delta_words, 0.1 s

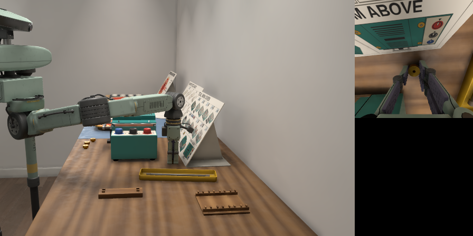R -10 452 1371, 0 100 0, 6 0 -100, 24. Base. Camera 473, 0 20 98, 100 -2 0

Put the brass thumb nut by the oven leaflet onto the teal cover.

R up 19 ccw 5 close 4 B500500500
